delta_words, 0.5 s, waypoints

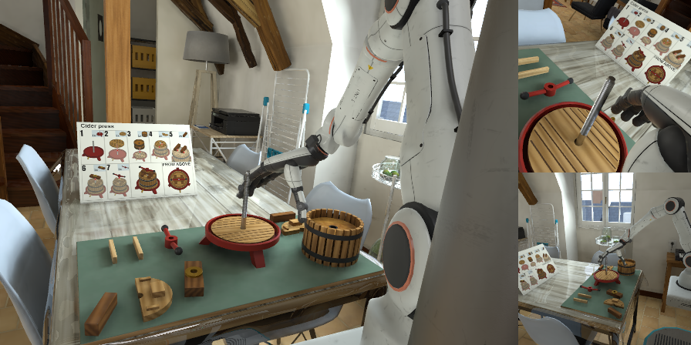R 58 329 889, -16 98 -14, -79 -4 61, 136, tips 22 -36 164, 30 168 164, 6 169 165, -18 170 159, -40 166 131. Base. Camera 463, 2 25 97, 100 -9 0

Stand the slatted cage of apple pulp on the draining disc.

R right 166 up 13 near 6 tipaway 6 cw 22 tipright 10t500500500i500499501m500500499l500500500 B500500500
